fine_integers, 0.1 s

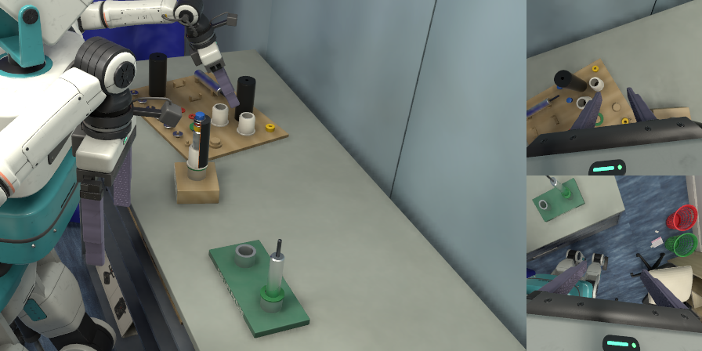R 300 -279 1152, 0 0 -100, 0 -100 0, 128. L 365 580 921, 43 14 -89, 32 -95 1, 60. Base. Camera 557 -1138 1864, -4 83 -56, 99 12 10
29994,-27943,115159,-31397,2,-10,12800,36541,58026,92069,-29478,-4906,-7069,5996,0,0,0

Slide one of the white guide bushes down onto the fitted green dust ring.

30024,-27928,115156,-31405,1,-4,12800,34766,63742,89768,-29401,-4896,-7055,5996,-1,1,-2
